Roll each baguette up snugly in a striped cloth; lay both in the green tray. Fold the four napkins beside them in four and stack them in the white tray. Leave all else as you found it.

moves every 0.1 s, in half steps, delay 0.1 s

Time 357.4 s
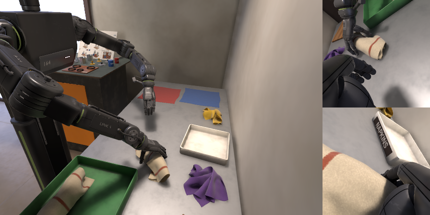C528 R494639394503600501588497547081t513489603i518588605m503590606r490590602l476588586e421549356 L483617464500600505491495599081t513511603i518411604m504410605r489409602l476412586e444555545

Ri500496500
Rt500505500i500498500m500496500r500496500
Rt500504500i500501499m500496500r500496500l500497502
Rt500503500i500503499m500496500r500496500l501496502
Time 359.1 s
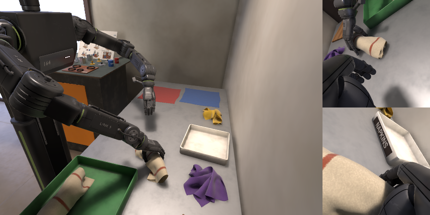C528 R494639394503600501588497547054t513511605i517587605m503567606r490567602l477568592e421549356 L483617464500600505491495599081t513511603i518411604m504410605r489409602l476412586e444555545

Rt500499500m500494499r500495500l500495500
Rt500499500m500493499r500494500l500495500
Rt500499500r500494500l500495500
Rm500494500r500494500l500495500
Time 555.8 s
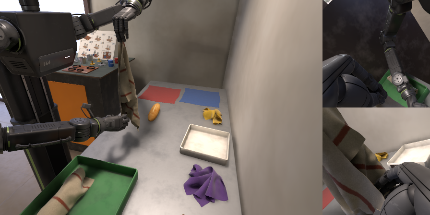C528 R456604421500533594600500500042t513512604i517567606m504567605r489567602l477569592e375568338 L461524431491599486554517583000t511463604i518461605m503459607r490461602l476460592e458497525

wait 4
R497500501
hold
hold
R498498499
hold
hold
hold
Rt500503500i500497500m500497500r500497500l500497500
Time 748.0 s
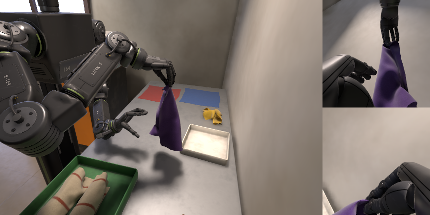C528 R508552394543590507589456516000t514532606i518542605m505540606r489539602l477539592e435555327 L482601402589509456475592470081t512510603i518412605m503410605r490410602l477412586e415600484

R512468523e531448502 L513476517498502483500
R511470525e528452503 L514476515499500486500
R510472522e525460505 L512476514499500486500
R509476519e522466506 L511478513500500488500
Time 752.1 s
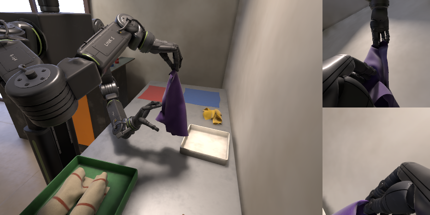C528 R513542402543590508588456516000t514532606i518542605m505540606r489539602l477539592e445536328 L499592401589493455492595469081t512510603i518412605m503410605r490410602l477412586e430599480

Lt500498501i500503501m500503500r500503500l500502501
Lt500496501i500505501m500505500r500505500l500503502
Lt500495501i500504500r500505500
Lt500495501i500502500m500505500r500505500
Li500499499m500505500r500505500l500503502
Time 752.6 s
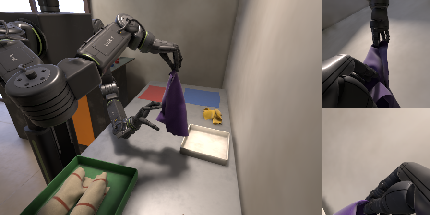C528 R513542402543590508588456516000t514532606i518542605m505540606r489539602l477539592e445536328 L499592401589493455492595469078t512507604i518419607m503415605r490415602l477415587e430599480

Li500497498m500505500r500505500l500504502
Li500496498m500505500r500505500
Lt500499499i500496498m500505500r500505500l500503501
Lt500498499i500492498m500505500r500505500l500503501
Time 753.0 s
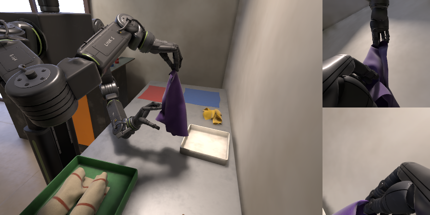C528 R513542402543590508588456516000t514532606i518542605m505540606r489539602l477539592e445536328 L499592401589493455492595469069t512503605i517421607m503421605r490421602l477418589e430599480

Lt500497500m500505500r500505500
Lt500496500m500505500r500505500l500506502
Lt500495500m500505500r500505500l500510502
Lm500505500r500505500
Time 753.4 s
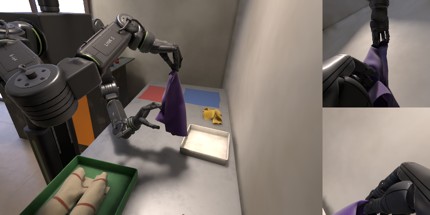C528 R513542402543590508588456516000t514532606i518542605m505540606r489539602l477539592e445536328 L499592401589493455492595469067t513500605i518414605m503427605r490427602l476423591e430599480

Lt500496500m500505500r500505500l500505500
Lt500496500m500505500r500505500l500504500
Lt500496500m500505500r500505500l500504500
Lt500496500m500505500r500505500l500505500
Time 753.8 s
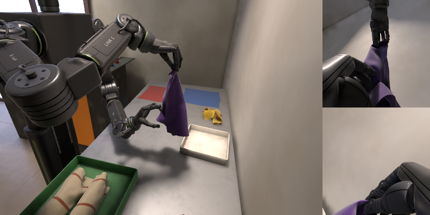C528 R513542402543590508588456516000t514532606i518542605m505540606r489539602l477539592e445536328 L499592401589493455492595469059t513494605i518413605m503433605r490434602l477432592e430599480

Lt500496500m500505500r500505500l500504500
Lt500496500m500505500r500505500l500505500
Lt500496500m500505500r500505500l500505500
Lt500496500m500505500r500505500l500505500
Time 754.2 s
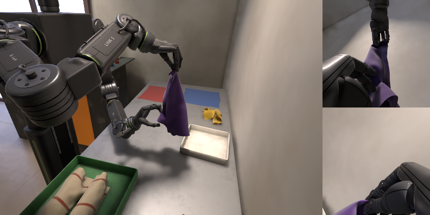C528 R513542402543590508588456516000t514532606i518542605m505540606r489539602l477539592e445536328 L499592401589493455492595469051t513490605i518413605m503440605r490440602l476438592e430599480

Lt500496500m500505500r500505500l500505500
Lt500496500m500505500r500505500l501505500
Lt500495500m500505500r500505500l501506500
Lt500495500m500506500r500505500l500506500
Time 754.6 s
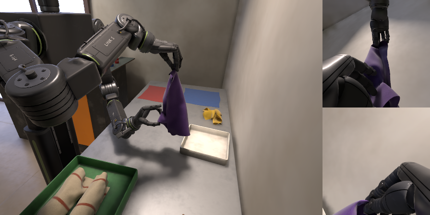C528 R513542402543590508588456516000t514532606i518542605m505540606r489539602l477539592e445536328 L499592401589493455492595469043t513485605i518413605m503446605r490446602l477445592e430599480

Lt500495500m500506500r500505500l500505500
Lt500495500m500506500r500505500l500506500
Lt500495500m500506500r500505500l500506500
Lt500495500m500506500r500505500l500506500
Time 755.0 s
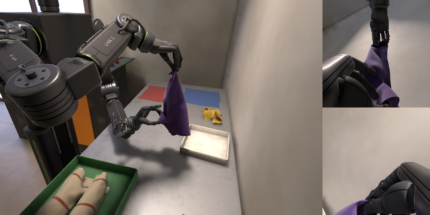C528 R513542402543590508588456516000t514532606i518542605m505540606r489539602l477539592e445536328 L499592401589493455492595469033t513479605i518413605m503453606r490453602l477452592e430599480

Lt500495500m500506500r500505500l500506500
Lt500495500m500505500r500505500
Lt500495500r500505500
Lt500495500m500502499
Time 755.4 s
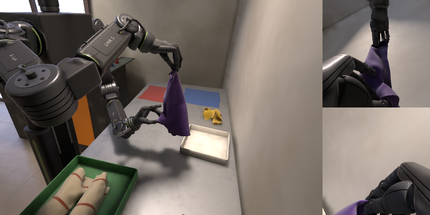C528 R513542402543590508588456516000t514532606i518542605m505540606r489539602l477539592e445536328 L499592401589493455492595469024t513473605i518413605m503460606r490459602l476459592e430599480

Lt500495500
Lt500494500
Lt500494500
Lt500493500
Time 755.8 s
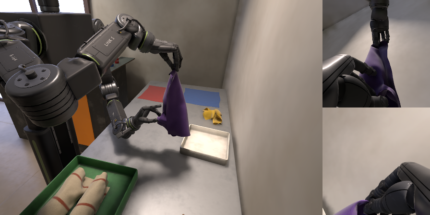C528 R513542402543590508588456516000t514532606i518542605m505540606r489539602l477539592e445536328 L499592401589493455492595469018t513468605i518413605m503462606r490462602l477460592e430599480

Lt499492499
Lt500488495i500505501m501504498r500481500l499488500
Lt502478490i500513502m501507496r500483500l500484500
Lt502473486i500516502m501509495
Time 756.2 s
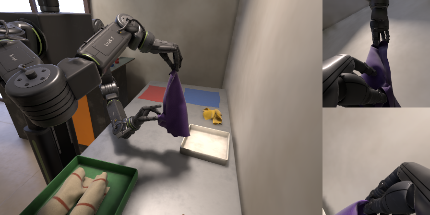C528 R513542402543590508588456516000t514532606i518542605m505540606r489539602l477539592e445536328 L499592401589493455492595469010t514461605i518415605m503461606r489458603l476457592e430599480

Lt501481490
Lt500492496i500506501
Lt500499500
hold
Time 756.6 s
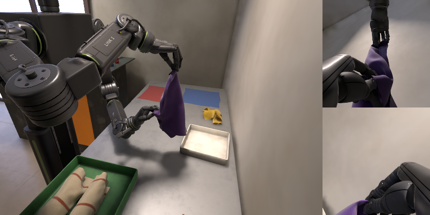C528 R513542402543590508588456516000t514532606i518542605m505540606r489539602l477539592e445536328 L499592401589493455492595469000t516439595i518428607m504469602r490445602l476444592e430599480

Lt500498498
hold
hold
hold
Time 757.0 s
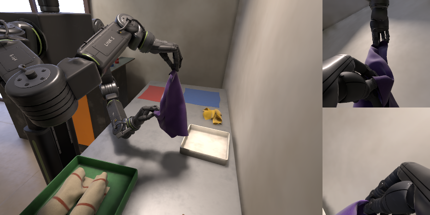C528 R513542402543590508588456516000t514532606i518542605m505540606r489539602l477539592e445536328 L499592401589493455492595469000t516440595i518429608m504469601r490445602l476444592e430599480

hold
hold
hold
hold
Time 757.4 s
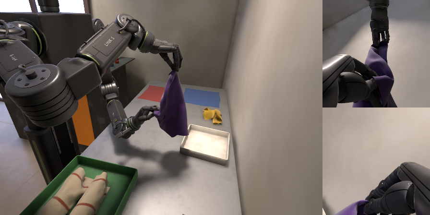C528 R513542402543590508588456516000t514532606i518542605m505540606r489539602l477539592e445536328 L499592401589493455492595469000t516440595i518429608m504469601r490445602l476444592e430599480

hold
hold
hold
hold
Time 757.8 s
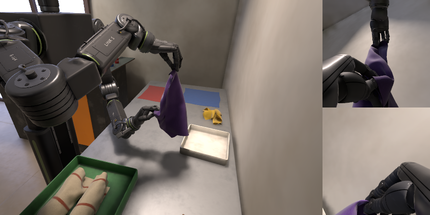C528 R513542402543590508588456516000t514532606i518542605m505540606r489539602l477539592e445536328 L499592401589493455492595469000t516440595i518429608m504469601r490445602l476444592e430599480

hold
hold
hold
hold
